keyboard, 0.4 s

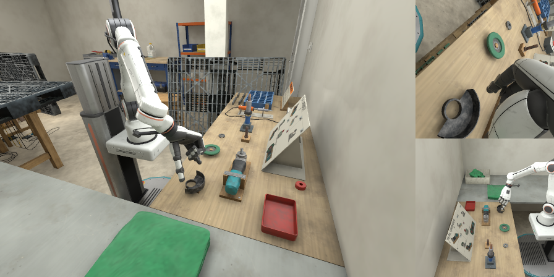R -78 487 607, 29 91 -31, 37 19 91, 97, tips 21 -16 175, 22 142 178, 9 62 105, -14 57 94, -30 55 85. Base. Camera 590, -1 50 87, 100 2 0

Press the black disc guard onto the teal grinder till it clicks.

> d4 f30 w3 i11 q1 j10
